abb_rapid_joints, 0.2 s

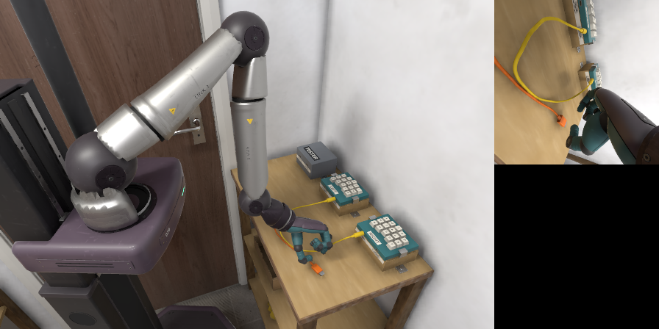R joints -39 65 -15 123 24 -49 -32, 472 74 837, 33 -51 -79, 84 55 -1, 16, tips 17 25 106, 17 69 108, 6 43 74, -10 40 66, -21 39 59. Torso joints 789. Base. Camera 370 -412 1508, -10 80 -60, 100 7 -7
MoveAbsJ [-38.9,65.3,-15.2,122.6,24.1,-49.0,-31.9], vmax, fine, tool0;
g_MoveTo 15.7;
Set_thumb [16.9,25.1,106.4];
Set_index [17.0,68.5,108.1];
Set_middle [6.3,43.2,73.8];
Set_ring [-9.7,40.2,65.9];
Set_little [-21.0,39.3,59.5];
Set_torso [788.6];
Set_base [0.0,0.0,0.0];

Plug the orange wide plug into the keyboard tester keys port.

MoveAbsJ [-40.2,68.6,-14.8,120.6,30.3,-49.6,-31.9], vmax, fine, tool0;
g_MoveTo 15.5;
Set_thumb [16.9,25.0,106.4];
Set_index [16.6,68.5,108.0];
Set_middle [6.3,43.5,73.6];
Set_ring [-9.8,40.4,65.5];
Set_little [-21.6,39.4,59.6];
